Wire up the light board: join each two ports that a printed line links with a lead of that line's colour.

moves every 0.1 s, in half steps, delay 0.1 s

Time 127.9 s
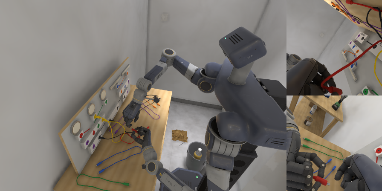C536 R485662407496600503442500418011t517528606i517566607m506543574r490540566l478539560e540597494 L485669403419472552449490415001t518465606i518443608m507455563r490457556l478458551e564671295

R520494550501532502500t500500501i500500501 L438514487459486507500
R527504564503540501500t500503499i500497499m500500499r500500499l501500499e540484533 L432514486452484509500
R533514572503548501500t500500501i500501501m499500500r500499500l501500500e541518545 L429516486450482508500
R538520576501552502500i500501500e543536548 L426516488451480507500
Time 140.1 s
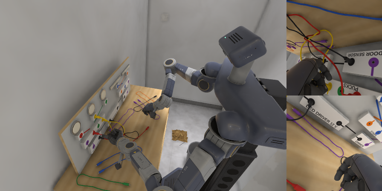C536 R512697453508599512419500558011t517529607i518566608m506543575r490540566l479539560e546621502 L450677399410490543476430433029t516483607i516423608m506456574r490459565l478461559e521636294

R498536487 L570492495514504495500t500497499i500503499
R501526497 L554484494524504493500i500502500
R501516502 L539474490535506490500t501496500i501504500
R503508501 L524464486544508486500t500500499i501506499m500500499r500500499l501500499
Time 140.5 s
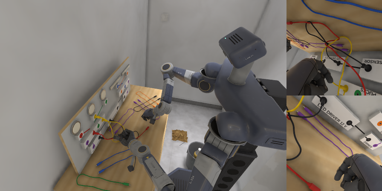C536 R511704450507599512418499557011t517529607i518566608m506543575r490540566l479539560e545626501 L463674398411488544471441424021t516478606i517429608m506456574r490460566l478461559e535647288

R502502499 L515460483547510484500t500501500i500503500m499500500r500500501l501500500
L510458483549510483500t501497500i500502500
L507458485547510484500t501497501m500500501r500500501
L505464487541508486500t501496500i500501500
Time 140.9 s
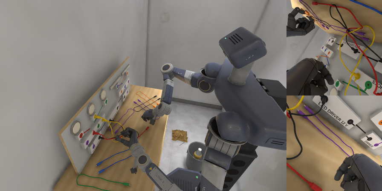C536 R511704450507599512418499557011t517529607i518566608m506543575r490540566l479539560e545626501 L466667395412484545461470413017t517477606i517433608m506456574r490460566l479461559e547657288

L506472488531506488500t500499499i500503499r500500499
L505480494521504492500t500495498i501507498m500500497r500500497l500499498
L504488495514502495500t500499500i500501500m499500500r500500499l500499500
L503494498508500497500i500498501m500500501r500500501l500500501
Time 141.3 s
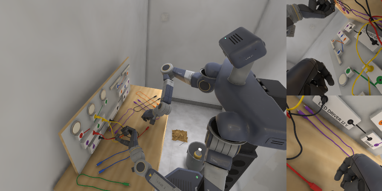C536 R511704450507599512418499557011t517529607i518566608m506543575r490540566l479539560e545626501 L467660392412481544455498411009t517471605i518438607m506456573r490460565l479461558e554664290

Lt500501501
hold
hold
R503506501
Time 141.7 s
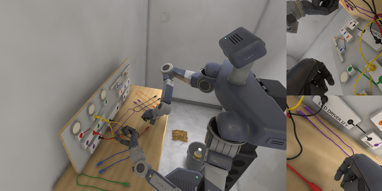C536 R511704450507599512418499557011t517529607i518566608m506543575r490540566l479539560e545626501 L467660392412481544455500411011t517472606i518435608m506456574r490460566l479461560e555664291

R503516501
R504528499499500498500e497508495
R506536501
R503540501
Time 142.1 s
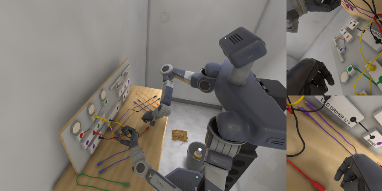C536 R511709450508599511417500556011t517529607i518566608m506543575r490540566l479539560e545627500 L467660392412481544455500411011t517472606i518435608m506456574r490460566l479461560e555664291

R503540501
R503534501
R503526501t500504500i500496500
R503518501t500505500i500495500
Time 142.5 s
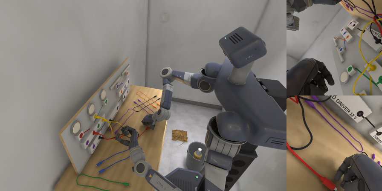C536 R512718450508599511418500557010t517529607i518565608m506543575r490540566l479539560e545633498 L467660392412481544455500411011t517472606i518435608m506456574r490460566l479461560e555664291

R503510501
Ri501495501
Ri500496501
Rt500501500i500496501
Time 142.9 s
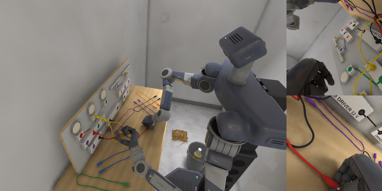C536 R511719451508599512418500557003t517534607i518560607m506543575r490540566l479539560e545634498 L467660392412481544455500411011t517472606i518435608m506456574r490460566l479461560e555664291

R503504498t500502499i500495500
Rt501502498i501497499m500500499r500500499
Rt501506496i501494497m500500497r500500497l500500497e495496496
R505496497t502509495i502491495
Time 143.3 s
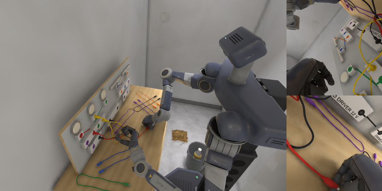C536 R511719451508599511418500557001t517534606i519558607m506543573r490540565l479539559e545634498 L467660392412481544455500411011t517472606i518435608m506456574r490460566l479461560e555664291

R503486498m500500497r500500497
R499472498500496500500t501510496i502491496m500500497r500500497l501500498
R497460495500490500500m500500497r500500497l501501498
R491452487500482500500i501490496m500500497r500500497l501501498
